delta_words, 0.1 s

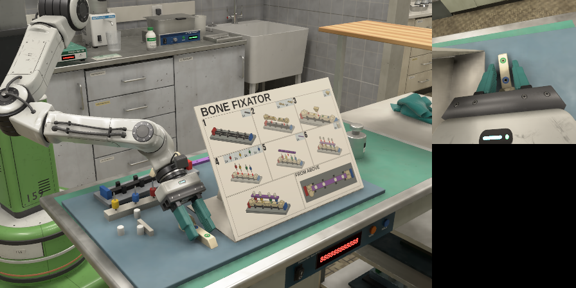R -35 568 898, 47 66 -58, -77 -1 -63, 36. Base. Camera 599, 0 38 93, 100 0 0

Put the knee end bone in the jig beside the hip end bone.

R right 0 close 34 B500500500
